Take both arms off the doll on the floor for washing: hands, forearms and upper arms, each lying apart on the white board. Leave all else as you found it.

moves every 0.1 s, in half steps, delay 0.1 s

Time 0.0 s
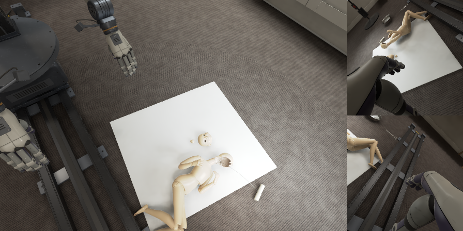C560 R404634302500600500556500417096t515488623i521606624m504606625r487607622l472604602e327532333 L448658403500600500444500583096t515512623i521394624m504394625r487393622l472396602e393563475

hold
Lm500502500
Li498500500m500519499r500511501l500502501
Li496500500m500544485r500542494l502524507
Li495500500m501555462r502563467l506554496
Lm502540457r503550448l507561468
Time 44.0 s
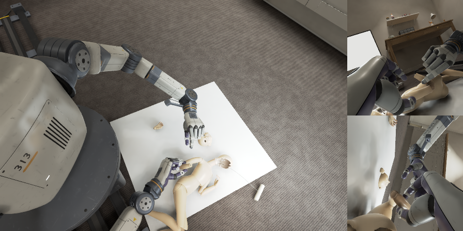C560 R515698303589541519487482598007t515531624i515561626m507545563r490543556l478542551e432665203 L521694325494554416478581554024t515480624i515426625m506457574r490460566l478461560e456653405

L503508490
hold
hold
hold
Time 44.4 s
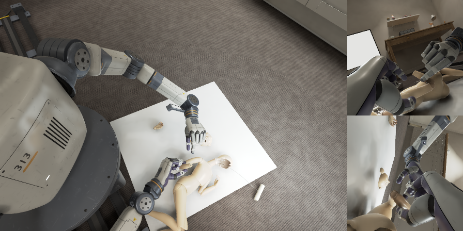C560 R515698303589541519487482598007t515531624i515561626m507545563r490543556l478542551e432665203 L522697322493553415477582553024t515480624i515426625m506457574r490460566l478461560e458655401

hold
L499510484
L497520466500502498500
L494526458
L495522464
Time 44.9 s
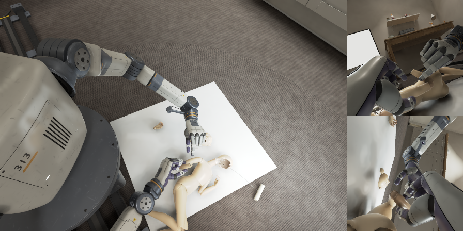C560 R515698303589541519487482598007t515531624i515561626m507545563r490543556l478542551e432665203 L522699318493553415478582553024t515480624i515426625m506457574r490460566l478461560e458657399

L495520470
L498516474
L501510484
hold
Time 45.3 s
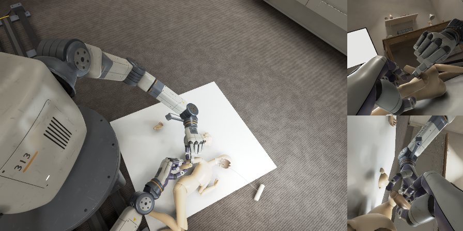C560 R515698303589541519487482598007t515531624i515561626m507545563r490543556l478542551e432665203 L521703312493553415479582553024t515480624i515426625m506457574r490460566l478461560e459660395

L500500500
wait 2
Rt501517495i503483494m500500501r500499501l501499501 L500500500t500496500i500504500
Rt502528489i505473488m500500502r500499502
Rt503533485i506467484m500500501r500500501 Lt500496500i500504500
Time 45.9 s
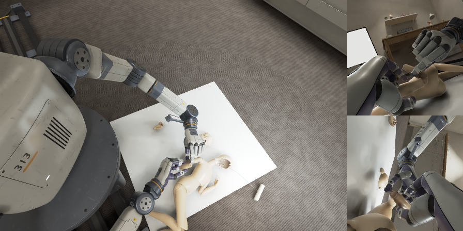C560 R515698303589541519487482598006t515532624i515561626m507545563r490543556l478541551e432665203 L521704311493553415479582553021t515478624i515428625m506457574r490460566l478461560e459660394

Ri506467483l500501500 Lt500496500i500504500
Ri506466483m500500499r500501499l500501499 Li500504500
Rt504531486 Lt500497500i500504500
Lt500497500i500505500
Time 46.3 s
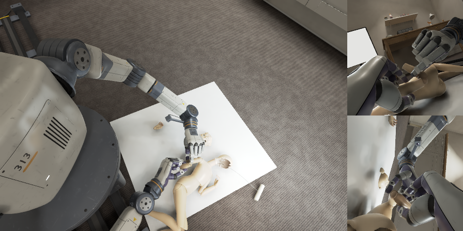C560 R515698303589541519487482598004t514534623i516561626m507545564r490543556l478542551e432665203 L521704311493553415479582553014t515474624i515433625m506457574r490460566l478461560e459660394

Lt500497500i500505500
Lt499497500i500505500
Lt499500500i500501500
Lt501488497i502513496m500500499r500500499l501500499
Lt502475491i504525490m500500497r500500497l501500497
Lt504467486i506533484
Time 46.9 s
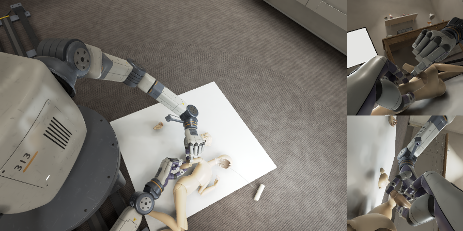C560 R515698303589541519487482598005t514533623i516561626m507545563r490543556l478542551e432665203 L521703311493553415479582553009t515471624i515437625m506457574r490460565l479461559e459660394

Lm500500497r500500497l501500497
R498498502 L500500502t504467486i507533484m500500497r500500497l501500497
R496496504t506531486m500500499 L496496504m500500497r500500497
R493494509 L493494509m500500497r500500497l500500498
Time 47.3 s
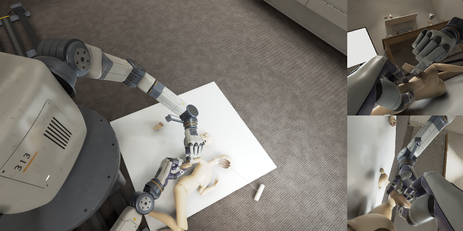C560 R514698303589541519487482598005t514533623i516561626m507545563r490543556l478542551e432665203 L521703311493553415479582553007t516469624i515438625m506457570r490460561l480461555e459660394

R491494511 L491494511m500500497r500500497l500500498
R491494511 L493494511
R493494509 L493492511m500500497r499499498l500499498
R495490509 L493492511
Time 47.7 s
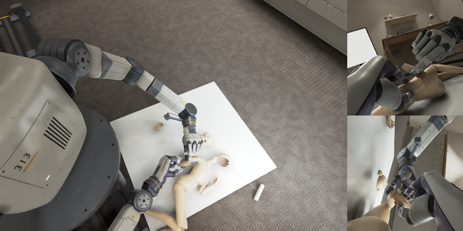C560 R513697305589541519487482598005t515533623i516562626m507545562r490543556l478542551e432665203 L520703313493553416479582553007t516470624i515438625m506456566r491460558l479461553e458659396

R499488506 L493494511
R503484506 L493496511m500499498r500499499l500499499
R506482503 L491502507
R510480501 L492502505
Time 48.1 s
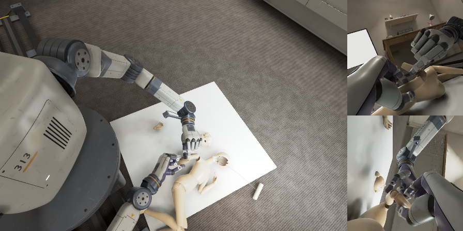C560 R512694307589541519487482598004t515533623i516561626m507545562r490543556l478542551e433665203 L518701315493553416478582553008t518470624i515438625m506456564r490459557l479459551e456658398

R508482501 L494500505t500467485r500499499l500499499
R502486500
R495490494 L496500504
R491494493 L498498502
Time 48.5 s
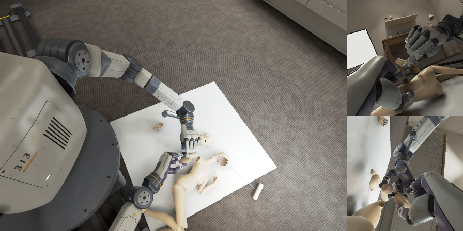C560 R514691307589541519487482598005t516533624i515561626m507545562r490543556l478542551e437663202 L517702316493553415479582553008t516470624i515438625m506455563r490458556l478458551e455658399

hold
hold
hold
R478496500498498502500t503524490i505472487 L491490515506496503500t503474490i505526489r500499500e480490520
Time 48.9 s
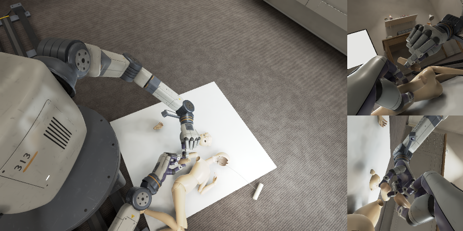C560 R513690306589541519487482598005t516533624i515561626m507545562r490543556l478542551e436662201 L517701316493553415479582553008t515470624i515438625m506455563r490458556l478458550e455658399

R456492500497496508500t502519493i504477491 L482482528511490507500t502479493i504521492e466474543
R444494505491492517500t502516495i503480493 L477480536517484510500t502482494i503518493e457458562
R445502511486488525500t501513496i502483494 L477484534521478514500t502485496i503515495
R447510517485486530500t501512497i502485495 L475490534526474516500t502487496i502513496
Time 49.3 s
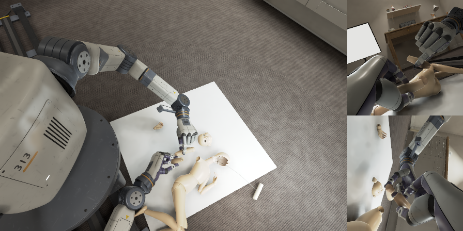C560 R504690307585548521484485598006t516532624i515561626m507545562r490543556l478542551e438659197 L514699322496560420470575558009t514470624i516438625m506455563r490457556l478458550e450653407

R449516519483486532500t501511497i502487496 L477494534526474516500t502488497i502511497
R452522522483484532500t501511497i502488496 L477500536526474516500t502489497i501510497
R456526524483484532500t501510497i502489497 L479504536524474516500
R460530524485484532500 L477510534524474518500t501490497i500509497
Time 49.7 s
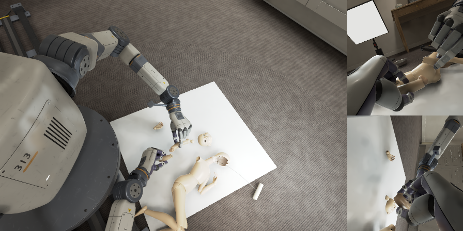C560 R493694311570568522476492597007t515531624i515561626m507545562r490543556l478542551e453648197 L509698329502574433450559563009t515471624i516438625m506455563r490457556l478458550e442640419

R462532524485486532500t501509498i502490497 L479512532522474518500
R462534526483486534500i501490497 L481516532522474518500
R464536527483484534500 L483522530522474520500t501491498i501508498
R468540525483484532500 L484524528522474522500
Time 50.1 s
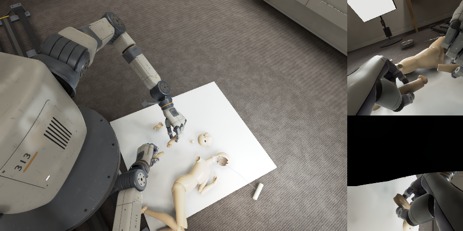C560 R484702316551584520468497595007t516531624i516561626m507545562r490543556l478542551e467638204 L505702336503584445432542560010t515471624i515438625m506455563r490457556l478458550e440629425

R472544523483484532500 L486526525520476522500
R474544520485486532500e556436585 L488530521520476522500
R482542518486488527500t501509497e544444584 L492534519518476524500
R487540513490492519500e522478560 L493534515518476524500
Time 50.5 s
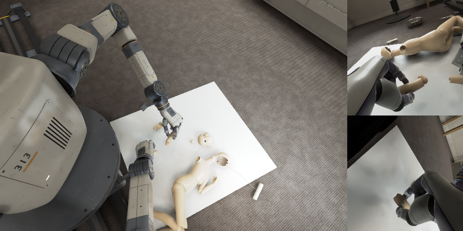C560 R478711320530594514458500591007t516531624i515561626m507545562r490543556l478542551e479625220 L502708342497591458417521551010t515471624i515437625m506455563r490457556l478458550e444622428

R491536511495496511500e501512530 L495534514518476522500
R491532507e489532507 L495532511516482519500
R494526505e488530501 L497528506511488515500
R498516500e492518499 L498528502
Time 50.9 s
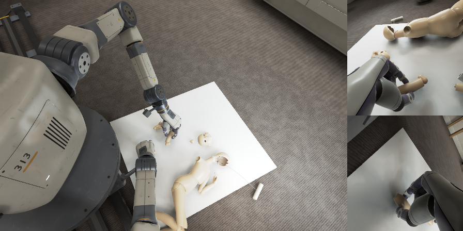C560 R476718322523597512455500589007t516531624i515561626m507545562r490543556l478542551e481625228 L501715345489594467408503540010t515471624i515437625m506455563r490457556l478458550e452619427

Re498506498 L498524502502498502500
L498516502
hold
hold
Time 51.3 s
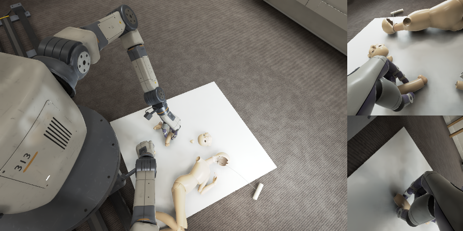C560 R476719322523596512455500590007t516531624i515561626m507545562r490543556l478542551e480628228 L500719345487594468408500538010t516471624i515438625m506455563r490457556l478458550e453622426

hold
Rt500504499i501496499e496506496 Lt500495499i500504499
Rt500499500i500499500e493512493 L502500500t499500500i500501500
R500500500t500498500i500502500e491514491 Lt500502500i500498500
R500494498t500496500i499504500e491514487 L502496500t500504500i500496500
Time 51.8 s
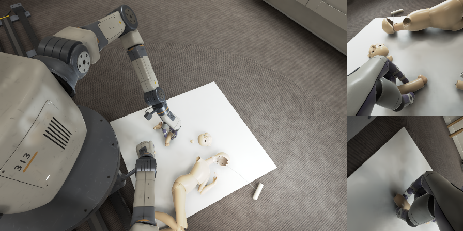C560 R476719322523597512456500590008t515529624i515561626m507545562r490543556l478542551e480629227 L500719345487594469408500538011t515472625i515437625m506455563r490457556l478458550e453622426

R501474492t500492500i500512500m500500502r500499502l500499501e489512473 L506474501t500507500i500491500m500500502r500501502l500501501
R507452483t500492500i500510500m500499507r500500504l500500503e484512453 L514448499500500502500t500505500m500503504r500500504l501502505
R523434466500510496500t500496500i500506500m500499505r500499504l500499503e478506432 L531426487506500501500t500502500i500496500m500502507r500501503l500501504
R539430448501520492500m499500506l501498506e479492422 L546418472512500503500m500501507r500502506l501502504
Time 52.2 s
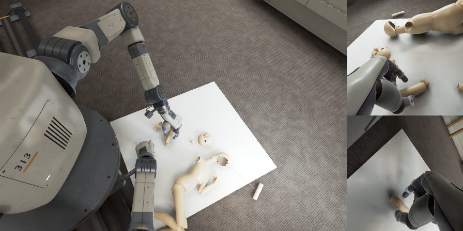C560 R476714320523597512456500590020t515522624i515571626m507544565r490543558l478541552e477631221 L502714345487594469407500538020t515478625i515430626m506456565r490458558l478459552e454618427

R552436437501526488500t500501500m499500506r500497504 L558424453516500505500m500499506l500501504
R560444432501528486500r500498504l500500503 L567438438519502506500m500499504r499500503l501501504
R566454428501530486500m500500502r500499504l500500502 L571452425519502506500r500500502
R568462426501530488500m500500502 L575464421516500505500r500500502
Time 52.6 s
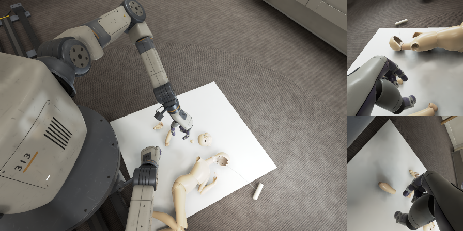C560 R486701308532594508471502596021t515522624i515573626m506543573r490540563l479539558e473629205 L513699337485596479408494538020t515478625i515429626m506457573r490459564l479461558e463617424

R571470425501530488500r500500502 L575474417516500505500l500500501
R573474425501530486500m500500501 L577482415518500504500
R574480427501530486500 L575492415518502504500
R573484425501530488500 L575498415518502504500e583534392
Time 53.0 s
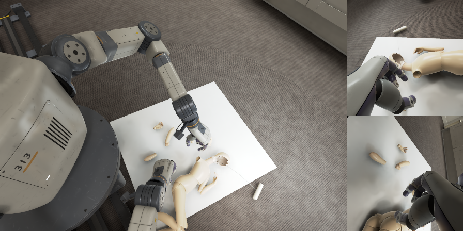C560 R501694293542591500492503600021t515522624i515573626m506543574r490540566l479539559e466627192 L528693321481598491408485537020t515478625i515429626m506457574r490459565l479461559e479630409

R575492423499530488500 L574506413518500504500
R575498425499530486500 L575510415516500503500
R577506425501530486500 L571524415514500503500
R575514425501528486500 L563534422512500501500
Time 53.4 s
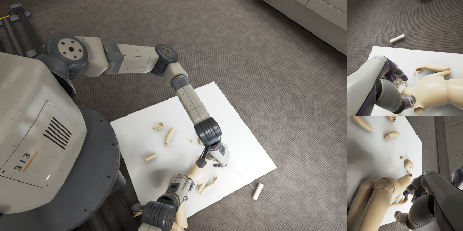C560 R517692277549587491514503599021t515522624i515573626m506543574r490540566l479539559e459627185 L543694304477597503409477536020t515478625i515429626m506457574r490459565l479461559e495636385

R570530429501524488500 L545544442508500499500
R561546440501518490500 L527544465
R543552460499510494500 L511532485
R522550478
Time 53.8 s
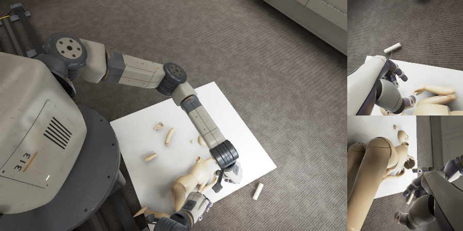C560 R532697262553583483531500595021t515522624i515573626m506543574r490540566l479539559e455632183 L553701291476597509410474534020t515478625i515429626m506457574r490459565l479461559e500639367

R507530493 L500502502
R502514498
hold
hold
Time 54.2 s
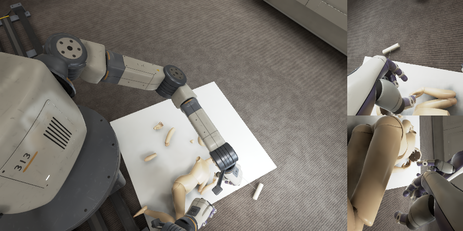C560 R535704259554582482532500595021t515522624i515573626m506543574r490540566l479539559e454635185 L554703291476597509410475534020t515478625i515429626m506457574r490459565l479461559e500640366

hold
L496520500500500502500t500497500i500503500
L492540503502502502500t500493499i500507499m500500499r500500499l500499499
L488548503t500497499i500503499m500500501r500500501l501500500
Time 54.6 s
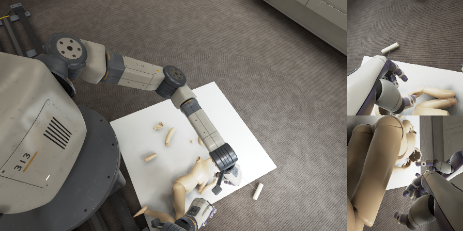C560 R535704259554582482532500595021t515522624i515573626m506543574r490540566l479539559e454635185 L553706291476597509410474534018t515477625i515430626m506457574r490459565l479461559e500640366

L490542503500502500500t500494499i500506499m500500499r500500499l500500499
L492538503t500499500i500501500m500499501r500500501l500500501e496508498
L494530505t500496499i500505499m500499499r500500499l500500499
L496516502500500500500t500502501i500497501m500500501r500500501l500500501
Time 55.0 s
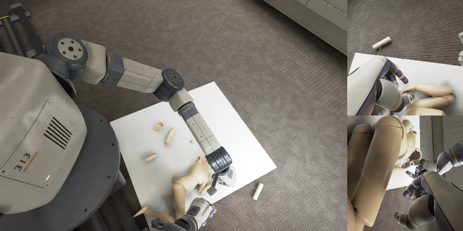C560 R535704259554582481532500595021t515522624i515573626m506543574r490540566l479539559e454635185 L551714292475596510410474535011t515472624i515435625m507457573r490459565l478461559e498643365

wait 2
L500500500
hold
Lt500494500i500505500
hold
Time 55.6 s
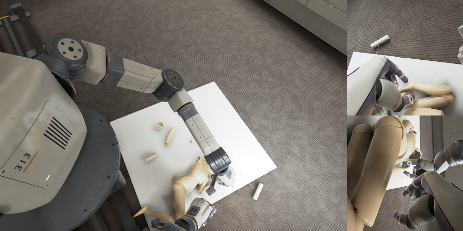C560 R535704259554582481532500595021t515522624i515573626m506543574r490540566l479539559e454635185 L551716292475596510410473535014t515473625i516433626m507457574r490459566l478461560e498644365

Lt500494500i500506500
Lt499495500i500506500
Lt499495500i500506500
Lt500495500i501506500
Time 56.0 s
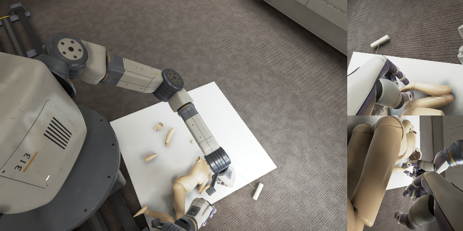C560 R535704259554582481532500595021t515522624i515573626m506543574r490540566l479539559e454635185 L551716292475596510410473535004t515467625i516439626m507457574r490459566l478461560e498644365

Lt501497499i501504499
Lt501493497i501508497m500500499r500500498l501500498
Lt501489496i502512495m500500497r500500497
Lt501488496l501499497
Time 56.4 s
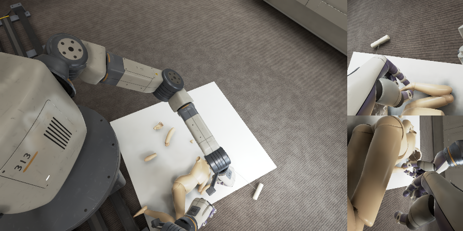C560 R535704259554582481532500595021t515522624i515573626m506543574r490540566l479539559e454635185 L551716292475596510410473535001t515465625i516442626m507457574r490459566l478461559e498644365

L502498496500504500500t501488496i502512496m500500497r500500497
L503496490498514500500m500500497r500500497l501500497
R501502506 L506494481494526501500t501488496m500500497r500500497l500500498
R502504518 L508492475492532501500m500500497r500500497l500500498
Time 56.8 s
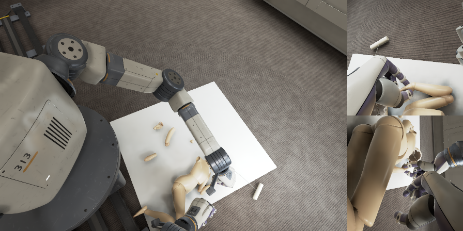C560 R535704259554582481532500595021t515522624i515573626m506543574r490540566l479539559e454635185 L551715291476596510412474539000t515464624i516442626m507457570r490459562l479460556e498644365

R503504530 L509490471490536501500m500500497r500500497l500500498
R503504534 L509492471490536501500
R501504534 L508494475490532501500m500500497r500499498l500499498
R501506534e514510523 L506496477490528501500
